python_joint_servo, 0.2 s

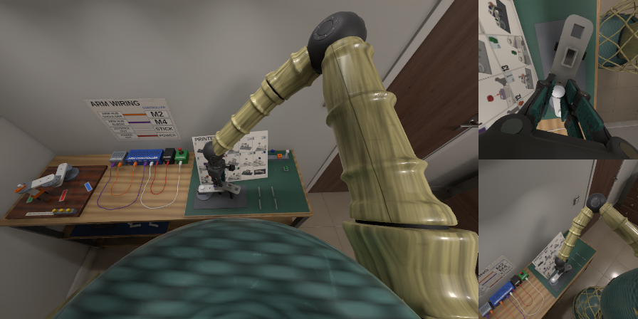R joints 111 -2 45 112 -82 -40 29, 533 136 163, -1 0 -100, -95 31 1, 20. Torso joints 844. Head 4 52. Camera 124 4 884, 61 4 -79, 7 -100 0
arm.servo_j([1.941, -0.027, 0.778, 1.961, -1.439, -0.705, 0.511])
arm.gripper.move(0.020)
torso.move(0.844)
head.move(0.067, 0.916)

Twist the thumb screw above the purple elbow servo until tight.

arm.servo_j([1.959, -0.050, 0.752, 1.956, -1.405, -0.665, 0.947])
arm.gripper.move(0.016)
head.move(0.069, 0.915)
